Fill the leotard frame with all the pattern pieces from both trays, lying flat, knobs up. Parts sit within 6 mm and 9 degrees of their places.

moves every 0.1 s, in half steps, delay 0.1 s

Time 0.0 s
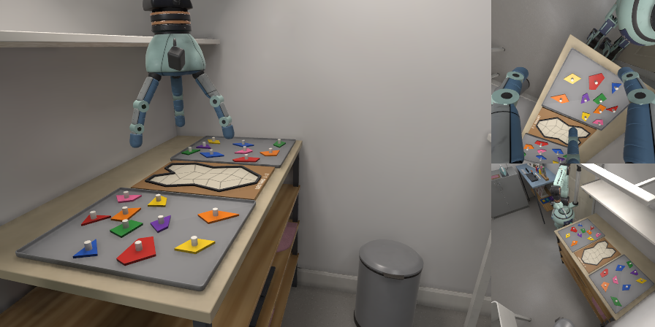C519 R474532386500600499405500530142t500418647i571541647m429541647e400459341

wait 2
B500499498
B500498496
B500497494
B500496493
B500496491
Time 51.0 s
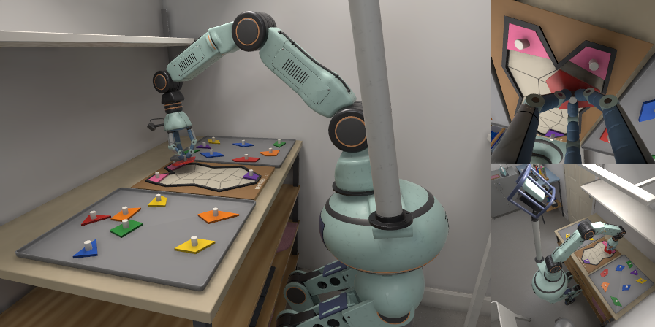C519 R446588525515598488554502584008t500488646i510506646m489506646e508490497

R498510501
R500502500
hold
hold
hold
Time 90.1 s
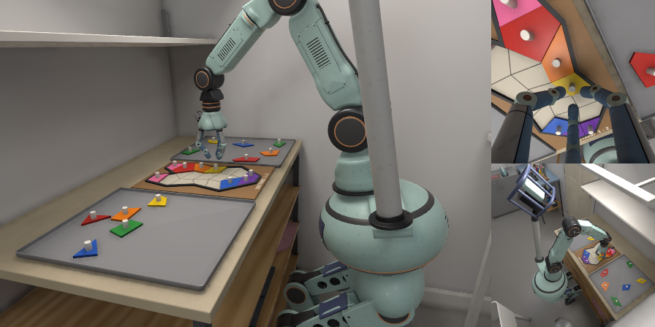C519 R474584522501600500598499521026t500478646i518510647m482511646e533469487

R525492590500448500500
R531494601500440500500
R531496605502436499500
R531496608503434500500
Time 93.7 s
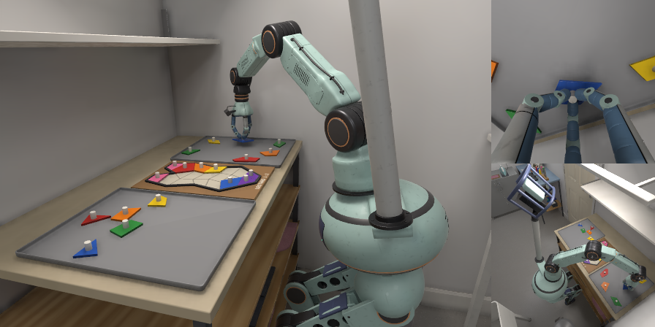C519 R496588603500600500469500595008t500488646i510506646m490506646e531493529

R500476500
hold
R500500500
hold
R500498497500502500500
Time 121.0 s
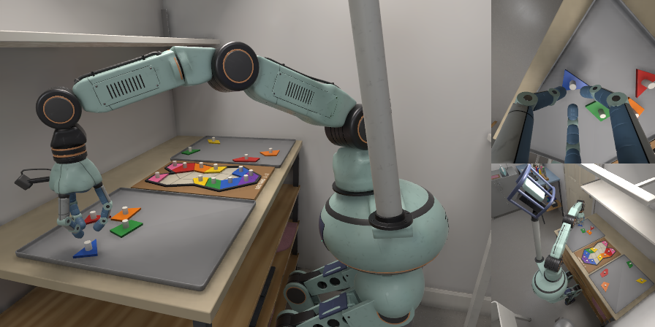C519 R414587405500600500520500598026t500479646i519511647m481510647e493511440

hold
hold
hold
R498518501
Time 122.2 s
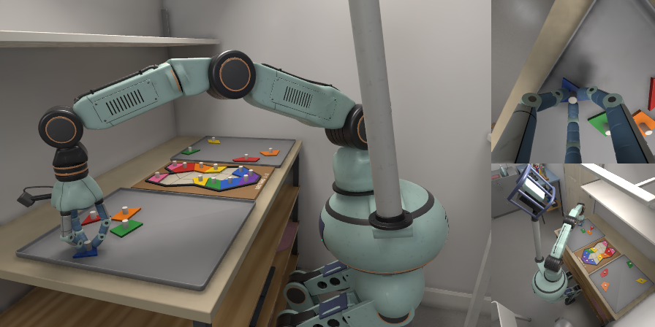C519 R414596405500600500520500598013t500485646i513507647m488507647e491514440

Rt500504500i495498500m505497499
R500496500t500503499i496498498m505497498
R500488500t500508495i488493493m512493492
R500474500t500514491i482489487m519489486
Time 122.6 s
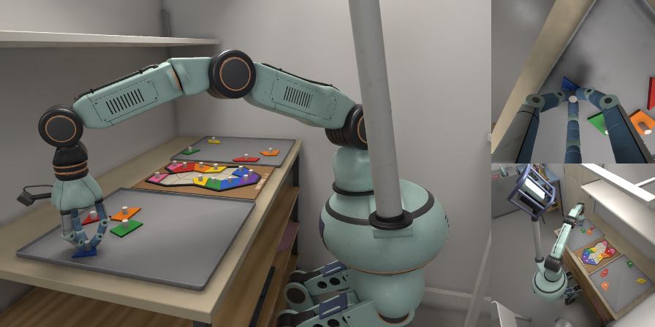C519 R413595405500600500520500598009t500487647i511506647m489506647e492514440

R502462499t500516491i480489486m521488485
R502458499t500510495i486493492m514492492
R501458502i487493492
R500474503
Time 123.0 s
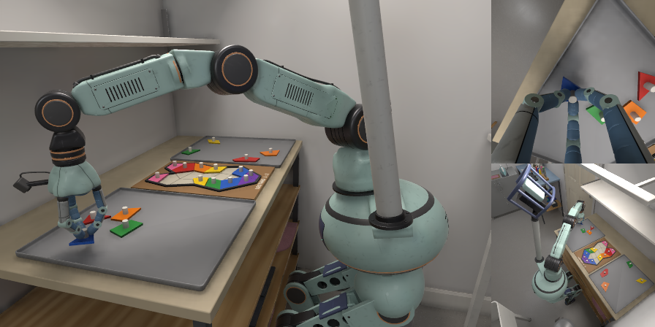C519 R414586405500600500520500598008t500487646i511506646m490506647e493511440

R500492500m514491491
hold
hold
R512498519500488500500
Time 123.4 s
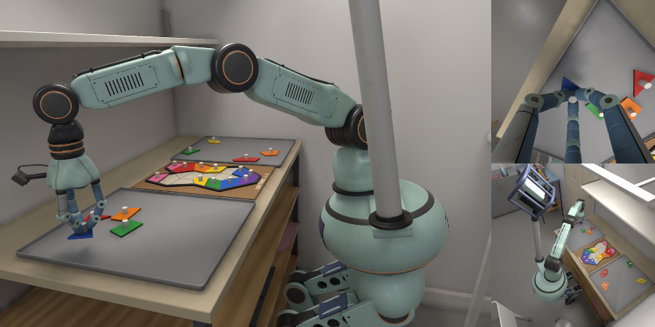C519 R414585405500600500520500598008t500487646i511506646m490506647e493511440

R529496541501474502500
R547490563502460503500
R562488579502448503500t500512494i485491491m516490490
R569490591502440503500t500514493i483490489m518489488
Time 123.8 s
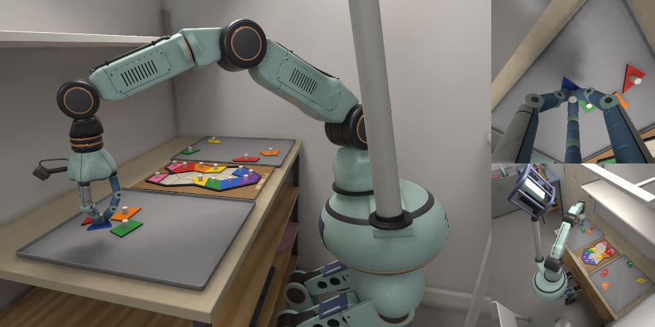C519 R423583417498600501491499600008t500487646i511506646m490506647e501494449

R573492596504436502500t500515491i481489487m519488486
R573494596504436502500
R571496594506438501500t500515492m519488487
R573498596506436501500
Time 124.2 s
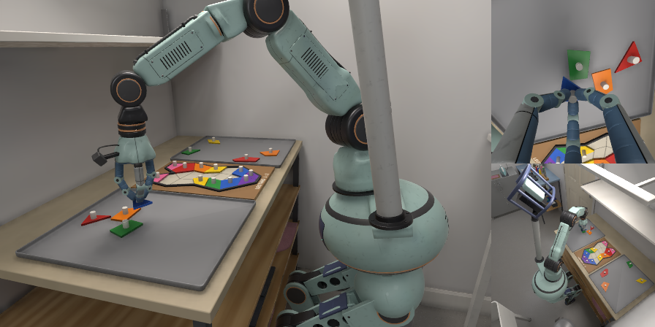C519 R439581439495600501445496584007t500487646i510505646m490506646e516477461

R573500593506436501500
R573500593506436501500
R571500594508436501500
R571502597508436501500
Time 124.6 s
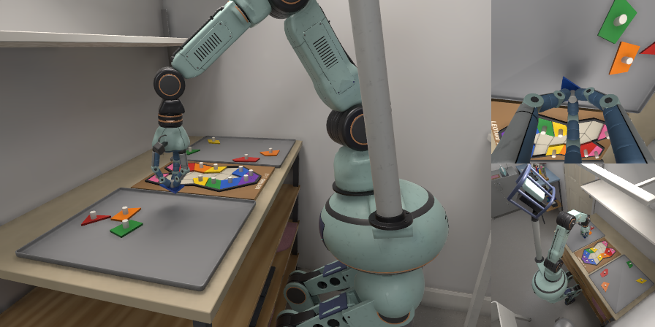C519 R455581459492600502413492548008t500487646i510505646m490506646e530468470

R574504597508436501500
R573506596508436501500
R573506596510436500500
R570508595510436500500
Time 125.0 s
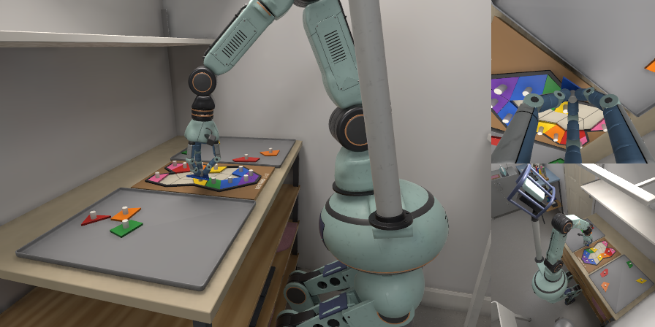C519 R471582481490599503401490501008t500487646i510505646m490506646e544462475

R567508592510438500500
R558510577510448500500
R544514559507460499500
R528524539504474499500
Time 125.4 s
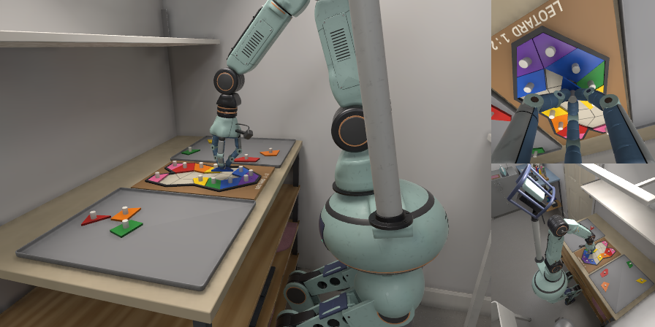C519 R484585497487599503408490462008t500487646i510505646m490506646e550461475

R514530522504486499500
R505524509t500513493i485491490m515490490
R501512502t500511495i487492492m512491492
hold
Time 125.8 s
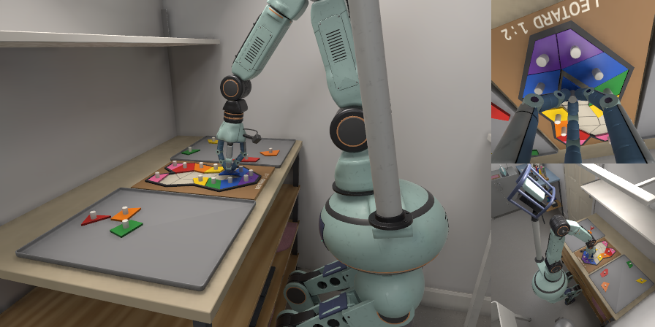C519 R486590500488599504411491456008t500487646i511505646m490505646e547461476

hold
Ri488492492m513492492
hold
hold
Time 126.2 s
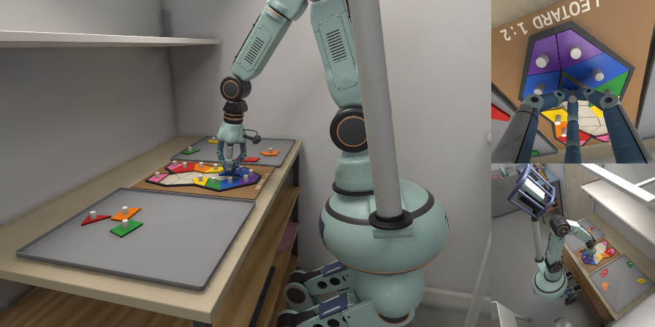C519 R486590500488599504411491456008t500487646i511505646m490505646e547461476

R502504499
R502508499500498497500
R502510499
R502510499
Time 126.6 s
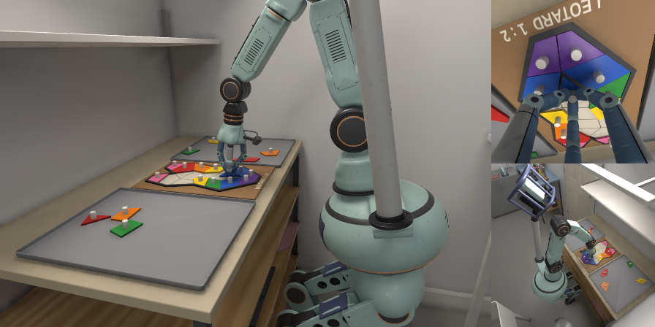C519 R486591500489599504411492455008t500487646i511505646m490505646e546462477

R506506501
R508502501
R508500501499500498500
R506502501499500496500
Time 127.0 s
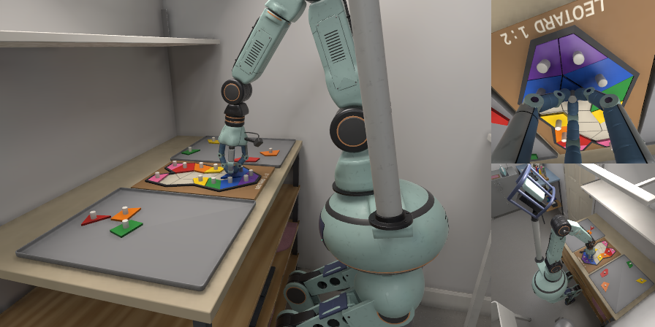C519 R488592500489599504411492455008t500487646i511505646m490505646e546462477

R500504500498500491500
R496504501497500490500
R494504502497500490500
R497504502497500490500t500509496i490494495m509493495
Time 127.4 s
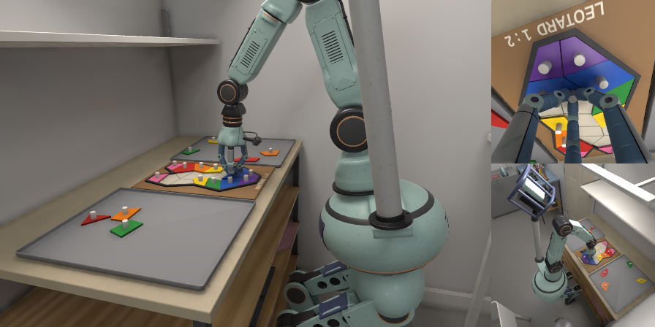C519 R488593500496600502411498455008t500487646i511505646m490505646e543463478

Rt500503498i497498498m503498498
R500500500t500499500i501501500m499501500
R500496500t500497500i503501500m498501500
R500490500t500495500i504502500m496502500
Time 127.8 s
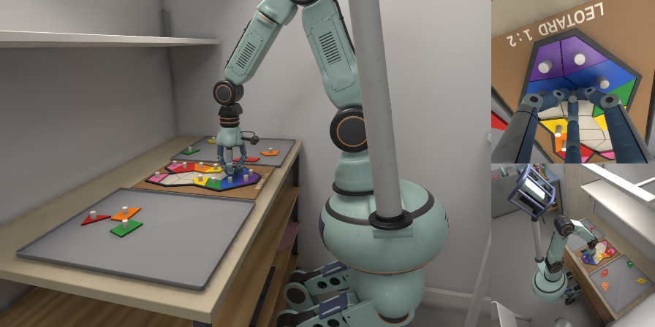C519 R488593500499600501411500455012t500485647i513506646m488507647e541464479

R500478500t500492500i507504500m492505500
R502466499t500495500i505504500m493504500
R502466499m496503500
R500472500m499501500
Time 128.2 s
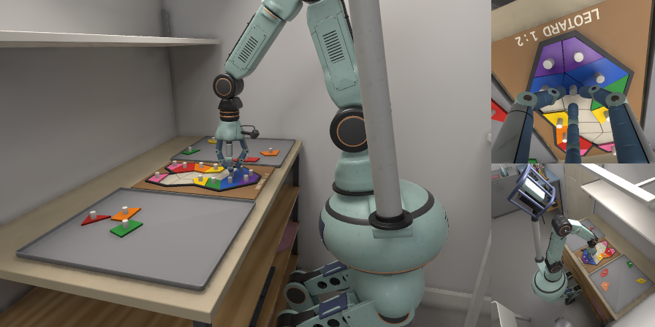C519 R488586500498600502411499455026t500478646i518510646m482511647e546462477

R500486500
hold
R500500500
hold
R500500503500502500500
R509498518500512500500
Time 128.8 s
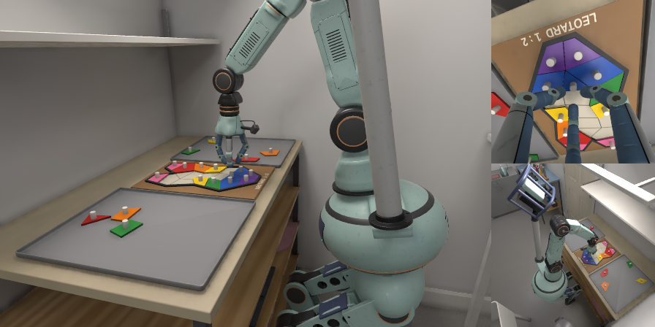C519 R488585500499600501411499455027t500478646i519511646m482511647e547461476

R521494540500524500500
R536492566500538500500
R545492584498550501500
R548494594500554500500
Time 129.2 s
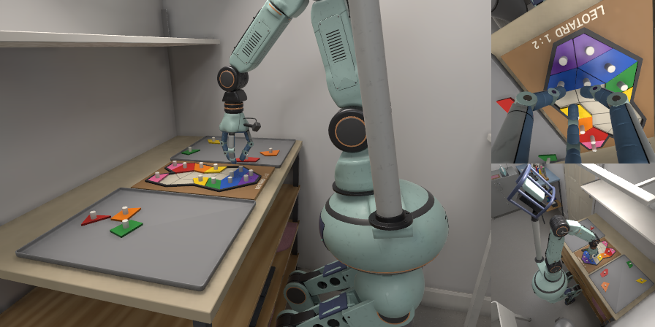C519 R493583511499600501403499476027t500478646i519511646m482511647e549461477

R553496603500558500500
R555498602499560498500
R555502599499560498500
R553506600502560499500
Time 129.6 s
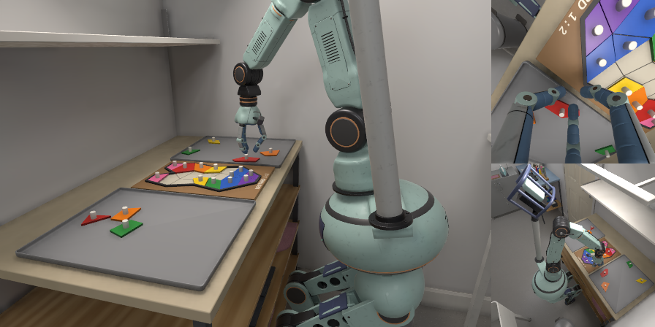C519 R505582533499600500402499521027t500478646i519511646m482511647e547462483

R555508602502560499500
R553510600500560497500
R552512599500558497500
R543512583502548499500
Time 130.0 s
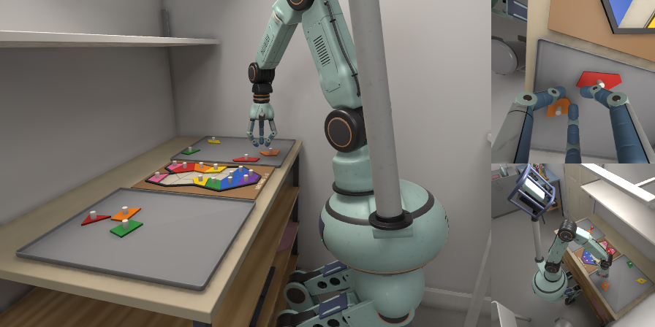C519 R516584553499600500418500558027t500478646i519511646m482511647e545465492

R534512562502538499500
R521508540502524499500
R512504521500512500500
R505502509
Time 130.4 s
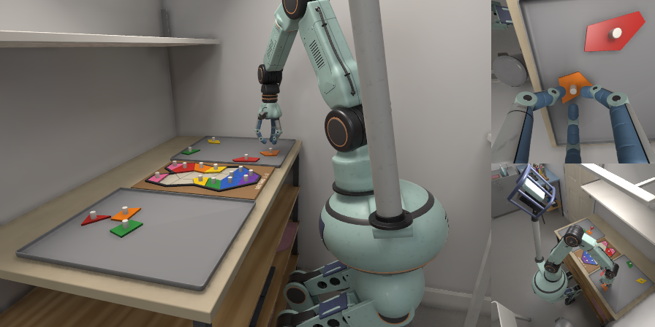C519 R524586567500600500439500579027t500478646i519511646m482511647e544469502

R501500502502502499500
hold
hold
hold
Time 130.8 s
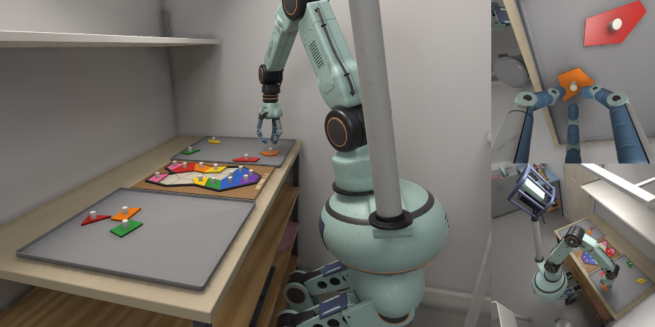C519 R524586568500600500441500580027t500478646i519511646m482511647e544469502

R497516500
R496532498
R498534497
R499528498t500505500i496498500m504497500
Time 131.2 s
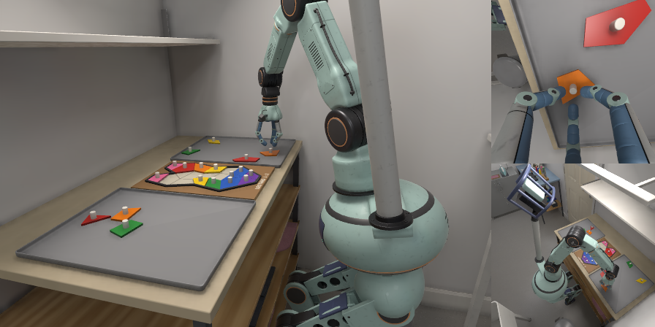C519 R524591568500600500440500580027t500478646i519511646m482511647e542471505

R500520500
R500512500t500505500i496498500m505497500
R500506500t500505500i496498500m505497500
Rt500505500i496498500m505497500
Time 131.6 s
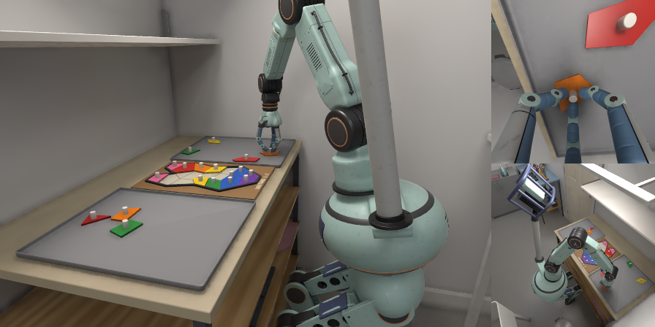C519 R524595567500600500440500580017t500484646i515509646m486508647e542472507

Rt500505500i496498500m505497500
Rt500499500i496497500m501499499
R500496500t500501499i499499499m503498498
R500488500t500508496i492495495m510494494
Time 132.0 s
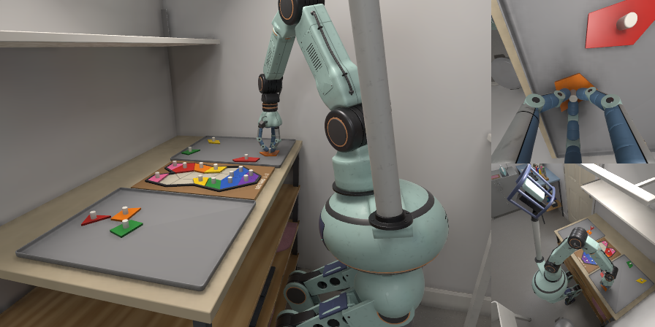C519 R524595567500600500440500580011t500486647i512507647m488507648e542472507

R500476500t500514493i485492490m517491490
R500466500i486493492m515491491
R500460500t500511494
R500462500t500511495
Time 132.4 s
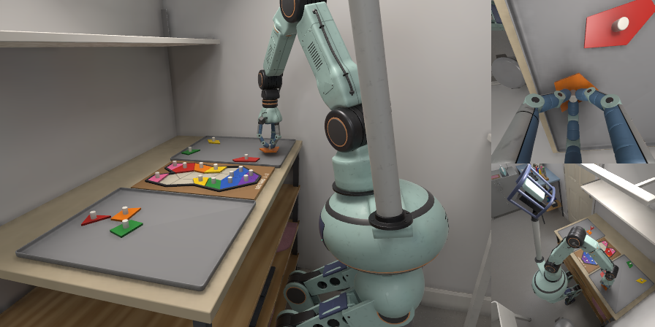C519 R524589567500600500440500580008t500488646i511506646m490506646e543469503

R500476500i487492492
hold
hold
R489498489500486500500
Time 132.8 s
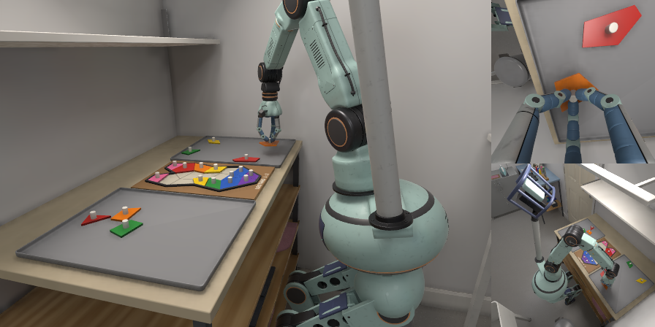C519 R524585567500600500440500580008t500488646i511506646m490506646e544468501

R476496476500470500500
R460494462500456500500
R447494452500444500500
R441494444500436500500
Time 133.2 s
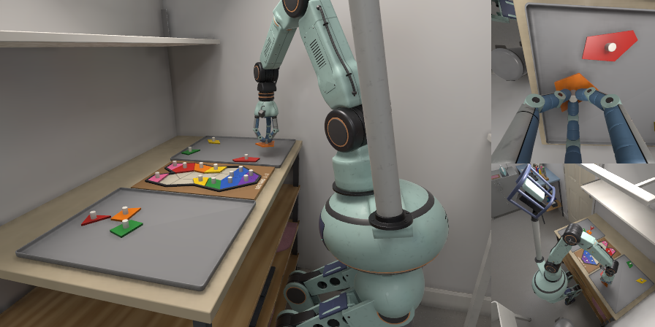C519 R517584561500600500422500562008t500488646i511506646m490506646e543467496

R439492441498432501500
R439494441498430501500t500512494i486492492m515490491
R437494440500430500500
R439496441500432500500t500511494i487493492m514491491
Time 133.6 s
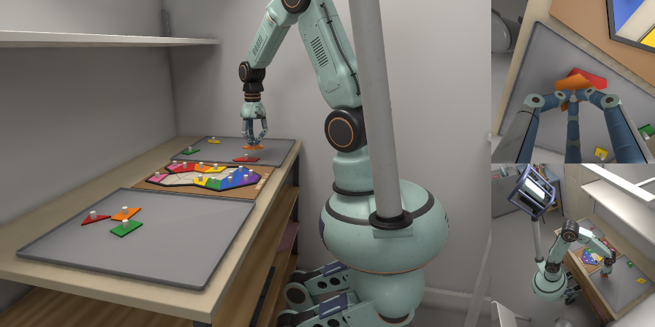C519 R504582549500600500401500515008t500488646i511506646m490506646e542466490

R439498441498430501500
R437498443498430501500
R439498441498432501500t500512494i486492492m515490491
R439498441500432500500t500511494i487492492m514491491
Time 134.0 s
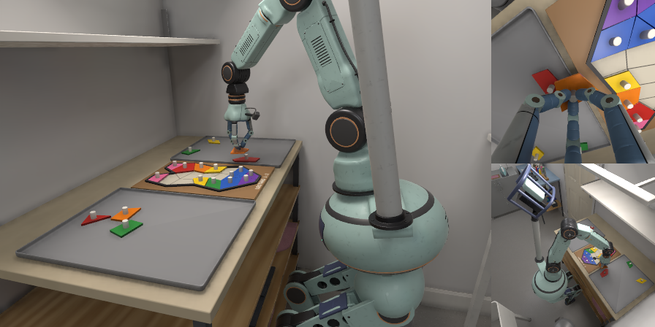C519 R490582536500600500407500462008t500488646i511506646m490506646e539466487

R440500443500432500500t500512494i486492492m515490491
R439502441498430501500t500511494i487492492m514491491
R440502443498432501500t500512494i486492492m515490491
R439502441500432503500t500511494i487493492m514491491
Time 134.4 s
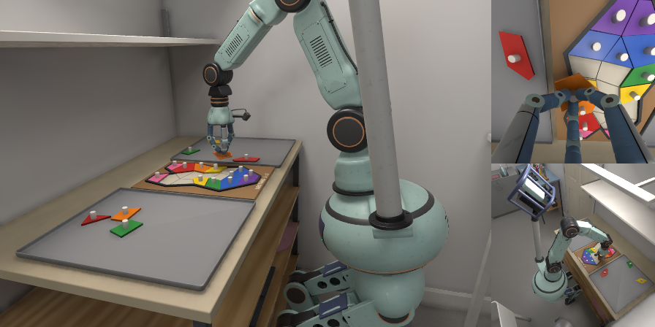C519 R476582523501600500440500420008t500488646i511506646m490506647e535467485

R437504440500432503500t500513494i485491491m516489490
R440504443500432500500t500514492i483490489m517488488
R440504443500432500500t500516492i481489488m519487487
R440506443498432501500t500516491
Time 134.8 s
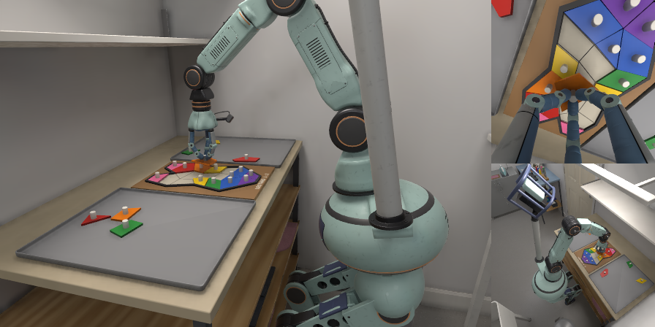C519 R462583510500600500488500401008t500488646i511506646m490506646e528470483

R441508444500434503500
R449510451500444503500
R462512464500458500500
R476522479500474500500t500513493i485491490m517489489
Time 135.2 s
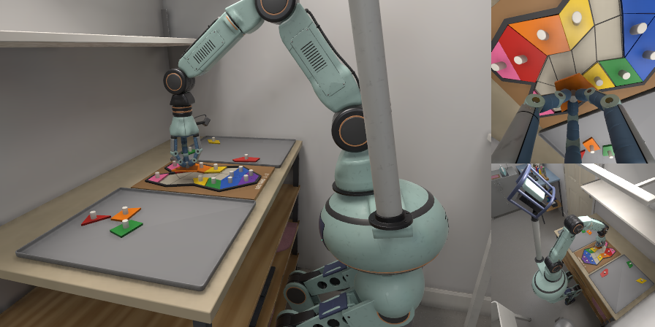C519 R450585498500600500534500406008t500488646i511506646m490506646e521474481

R489530489498486501500t500511495i487492493m514491492
R496524495498494501500
R499512498t500511494
hold
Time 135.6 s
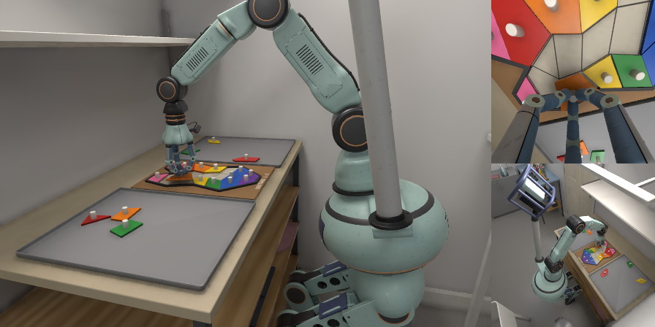C519 R448590496500600500543500410008t500488647i511506646m490506647e518477481

hold
hold
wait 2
R498504504
R498510507499500498500
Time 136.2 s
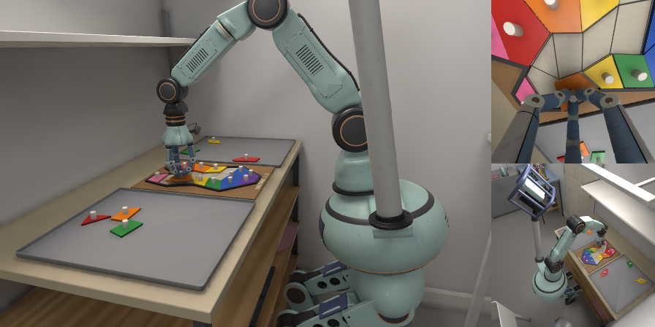C519 R448590496500600499543500410008t500488646i511506646m490506647e517477482

R498512504
R502510499
R507506492
R509504488
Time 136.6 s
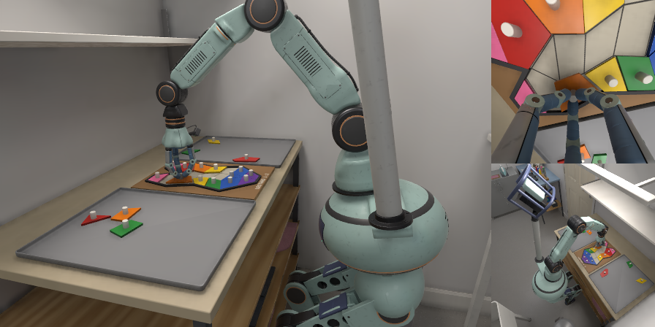C519 R447592497500600499543499410008t500488646i511506646m490506647e516478482

R505502491
R503502495t500509496i490494494m510493494
Rt500503499i496498498m504498498
R500498500t500499500i501501500m499501500
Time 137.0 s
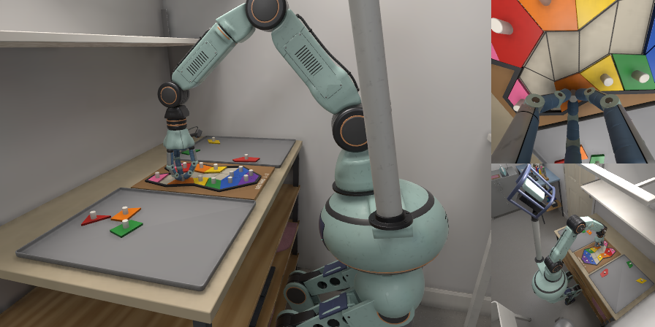C519 R449593495500600499543499410008t500488646i511506646m490506647e517477481

R500496500t500497500i503502500m497502500
R500492500t500495500i504502500m496502500
R500478500t500491500i507504500m492504500
R500464500t500494500i505503500m494503500
